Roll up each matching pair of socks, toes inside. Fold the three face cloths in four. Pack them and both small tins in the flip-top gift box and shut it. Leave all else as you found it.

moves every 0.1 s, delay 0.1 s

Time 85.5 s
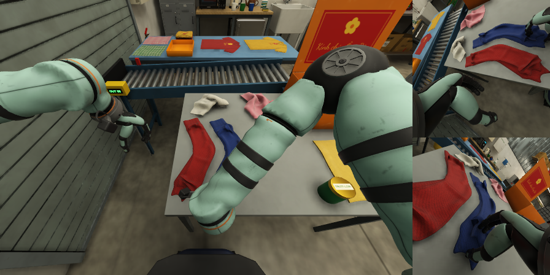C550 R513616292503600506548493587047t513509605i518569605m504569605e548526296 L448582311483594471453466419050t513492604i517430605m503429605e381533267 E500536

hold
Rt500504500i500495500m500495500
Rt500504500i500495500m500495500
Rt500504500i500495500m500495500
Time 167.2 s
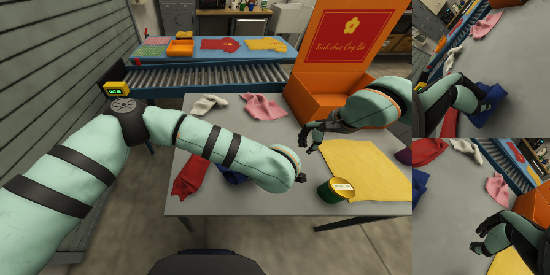C550 R578590313500595469500531595020t513523605i518556605m504556605e624521249 L533607300502599486512486402002t513472605i518457606m503457606e463546296 E500536

L499490509488497498500
L498491511487496498500
L497492513487495497500
L497493514487495496500
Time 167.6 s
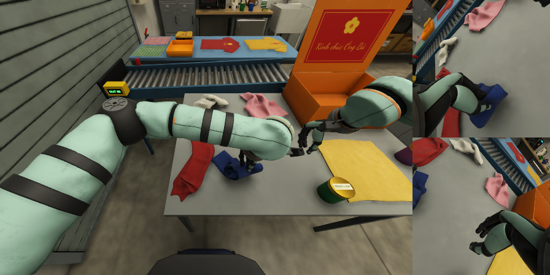C550 R578590313500595469500531595020t513523605i518556605m504556605e624521248 L533603304506594467517467407002t513472605i518458606m503457606e459547297 E500536

L497493514487495497500
L497494514487495497500t506457474
L497495511490496497500
L498496508493497498500
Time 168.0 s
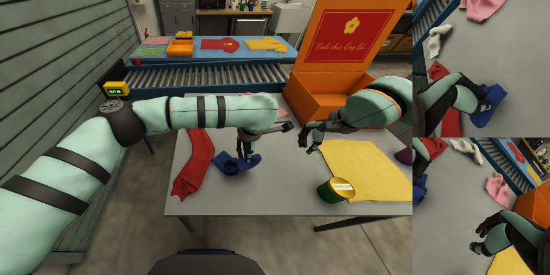C550 R578590313500595469500531595020t513523605i518556605m504556605e624521248 L532600310513586450521448417002t513472605i518458606m503458606e457549298 E500536

L498497504
hold
L499498499500500500500
hold
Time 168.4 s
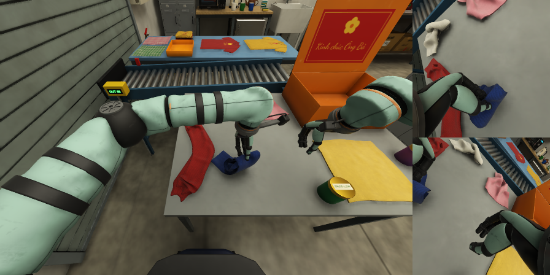C550 R578590313500595469500531595020t513523605i518556605m504556605e624521248 L532600312515583447522444420002t513472605i518458606m503458606e457550298 E500536

hold
L496500502497497499500e499508500
L493501505494495498500
L491502506492493496500
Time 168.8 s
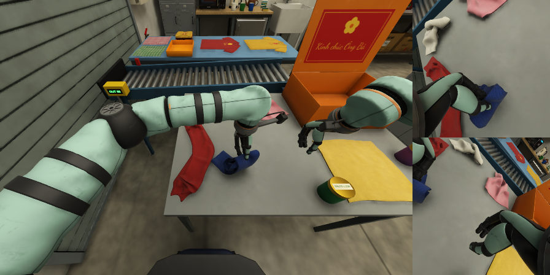C550 R578590313500595469500531595020t513523605i518556605m504556605e624521248 L531600313518581444524442422002t513472605i518458606m503458606e457550298 E500536

L489502507491492496500
L488502508489491496500
L488502509489491495500
L488503508490491495500
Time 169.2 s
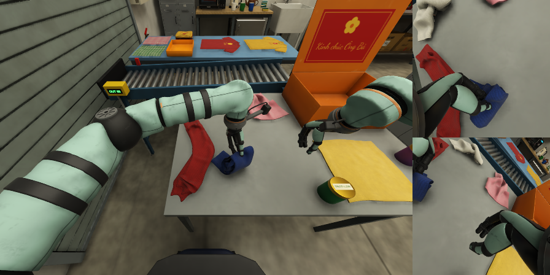C550 R578590313500595469500531595020t513523605i518556605m504556605e624521248 L528601316528572437529431433002t513472605i518458606m503458606e453554298 E500536

L488503508490492495500
L489505508490492495500
L488507507490492494500
L487509507490493493500
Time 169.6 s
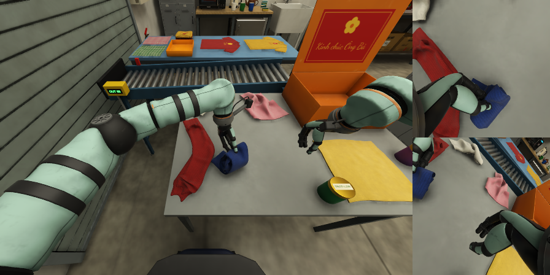C550 R578590313500595469500531595020t513523605i518556605m504556605e624521248 L524603320542559431530420449002t513472605i518458605m503458606e448558298 E500536

L488509507490494493500
L490508505492495494500
L492507503494496495500
L495503501496497497500
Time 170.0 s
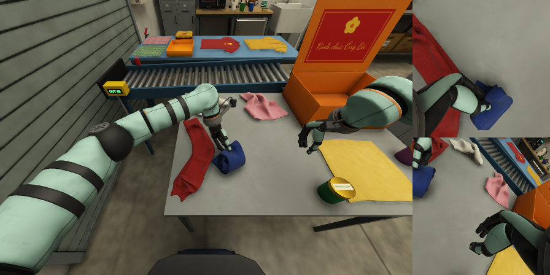C550 R578590313500595469500531595020t513523605i518556605m504556605e624521248 L519607323554543428526410465002t513472605i518458605m503458606e444564297 E500536

hold
hold
Li496528483
L500499500
L502500505
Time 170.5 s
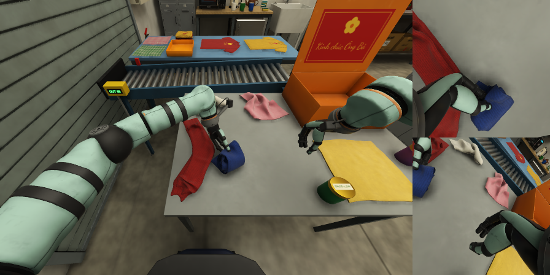C550 R578590313500595469500531595020t513523605i518556605m504556605e624521248 L518608324556541428525409468002t513472605i518458605m503458606e443565297 E500536

L503501509499500499500t506456474
L504501510498500498500
L504501509
L502500504
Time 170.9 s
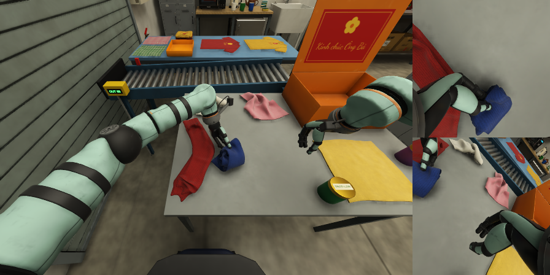C550 R578590313500595469500531595020t513523605i518556605m504556605e624521248 L520609327557538427523408470002t513473605i518459605m503458606e449565297 E500536

L500499500500500500500
hold
hold
hold
L499497498501500500500t506456475i496527483
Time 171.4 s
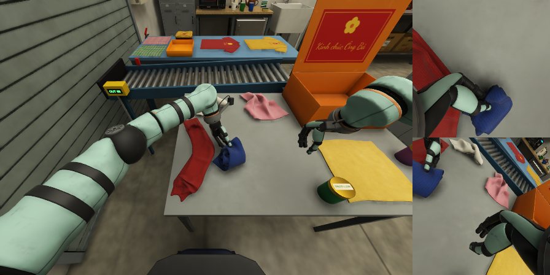C550 R578590313500595469500531595020t513523605i518556605m504556605e624521248 L521609329557538427523407470002t513473605i518459605m503458606e452565297 E500536

L499496498502500501500t504466483i497518489m501508494
L498496498502500502500t501486495i499501498m501496498
L499496498502500502500t500502499i500486501m500487500
L499496498503500502500t500506499i499487500m501488500
